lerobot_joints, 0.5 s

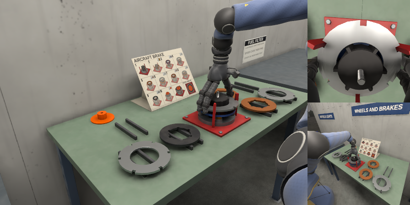R joints 30 136 -32 125 -71 36 46, 337 -685 80, 0 2 -100, 50 87 2, 152, tips 0 -95 173, 15 97 171, -15 96 171. Torso joints 304. Base. Camera 244 291 513, 34 -85 -41, -94 -35 -4
{"j1.pos": 29.9, "j2.pos": 136.2, "j3.pos": -31.5, "j4.pos": 124.5, "j5.pos": -70.6, "j6.pos": 35.9, "j7.pos": 46.4, "grip.pos": 100, "thumb_x.pos": 0.0, "thumb_y.pos": -94.9, "thumb_z.pos": 173.4, "index_x.pos": 15.2, "index_y.pos": 96.8, "index_z.pos": 171.4, "middle_x.pos": -15.2, "middle_y.pos": 96.3, "middle_z.pos": 171.4, "t1.pos": 304.5, "forward.pos": 0.0, "left.pos": 0.0, "turn_left.pos": 0.0}

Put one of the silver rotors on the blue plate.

{"j1.pos": 30.1, "j2.pos": 135.5, "j3.pos": -32.5, "j4.pos": 125.2, "j5.pos": -69.8, "j6.pos": 34.6, "j7.pos": 47.3, "grip.pos": 100, "thumb_x.pos": 0.0, "thumb_y.pos": -59.5, "thumb_z.pos": 182.9, "index_x.pos": 15.2, "index_y.pos": 72.3, "index_z.pos": 178.9, "middle_x.pos": -15.2, "middle_y.pos": 70.9, "middle_z.pos": 178.8, "t1.pos": 305.3, "forward.pos": 0.1, "left.pos": 0.0, "turn_left.pos": 0.0}
